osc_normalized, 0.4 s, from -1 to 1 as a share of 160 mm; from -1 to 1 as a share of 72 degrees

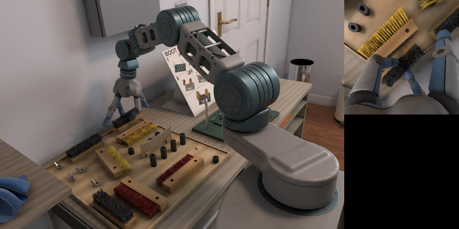R 737 -134 71, 12 12 -98, 99 3 13, 27, tips 0 -23 157, 112 0 148, 0 23 157, -112 0 148. Base. Camera -45 499 584, 58 -67 -47, -78 -62 -8

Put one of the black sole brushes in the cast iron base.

[-0.353, -0.220, 0.292, -0.016, 0.006, 0.196, 0.85, 0.000, 0.000, 0.000, -0.022, 0.000, 0.014, 0.000, 0.000, 0.000, 0.022, 0.000, 0.014, 0.000, 0.000, 0.000]
